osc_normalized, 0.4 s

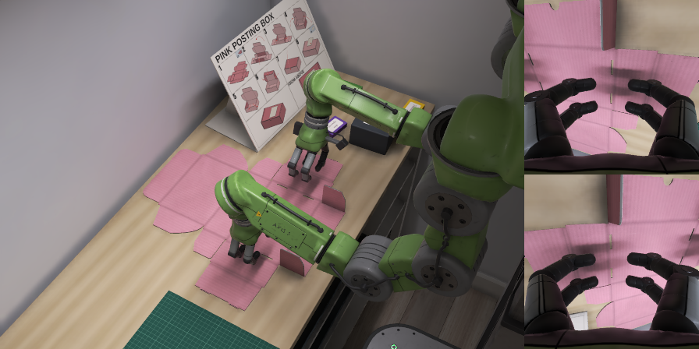R 483 -127 70, -1 26 -97, 0 97 26, 39, tips 18 -28 130, 18 28 131, -18 28 131, -18 -28 130. L 484 125 69, -1 -26 -97, 0 97 -26, 40, tips 18 28 131, 18 -28 131, -18 -28 130, -18 28 131. Base. Camera 24 890 1287, 34 -58 -74, -87 -50 0

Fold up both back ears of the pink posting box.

[0.501, -0.172, -0.156, -0.119, 0.008, -0.004, 0.37, 0.000, 0.000, 0.000, 0.000, 0.000, 0.000, 0.000, 0.000, 0.000, 0.000, 0.000, 0.000, 0.505, 0.164, -0.154, 0.117, 0.000, -0.005, 0.36, 0.000, 0.000, 0.000, 0.000, 0.000, 0.000, 0.000, 0.000, 0.000, 0.000, 0.000, 0.000, 0.000, 0.000, 0.000]
